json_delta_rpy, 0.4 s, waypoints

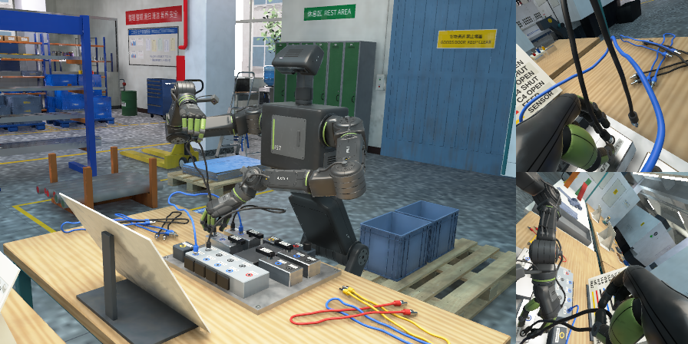R 451 -69 357, 19 26 -95, 33 89 31, 0, tips 17 34 107, 19 50 108, 7 45 63, -10 43 56, -22 42 51. L 429 -6 88, -10 -28 -96, -85 53 -7, 23, tips 15 -28 124, 24 -66 125, 6 -66 125, -10 -40 66, -21 -39 60. Base. Camera 1358 1113 612, -69 -69 -23, -71 70 3

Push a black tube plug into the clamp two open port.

{"right": {"position": {"x": -0.1, "y": 0.1, "z": 0.1}, "thumb": {"thumb_x": 1.1, "thumb_y": 8.2, "thumb_z": -4.3}, "index": {"index_x": 2.0, "index_y": -8.0, "index_z": -5.5}, "middle": {"middle_x": 0.0, "middle_y": 0.1, "middle_z": 0.5}, "ring": {"ring_x": 0.0, "ring_y": -0.1, "ring_z": 0.0}, "little": {"little_x": 0.6, "little_y": -0.6, "little_z": 0.6}}, "left": {"position": {"x": -1.2, "y": -0.4, "z": -1.0}, "grip": 0.18, "thumb": {"thumb_x": 0.0, "thumb_y": -4.0, "thumb_z": 0.0}, "index": {"index_x": 0.0, "index_y": 4.0, "index_z": 0.0}, "middle": {"middle_x": 0.0, "middle_y": 5.0, "middle_z": 0.0}, "ring": {"ring_x": -0.1, "ring_y": 0.0, "ring_z": -0.6}, "little": {"little_x": 0.2, "little_y": 0.0, "little_z": 0.2}}, "base": {"forward": 0.0, "left": -0.1, "turn_left": 0.0}}
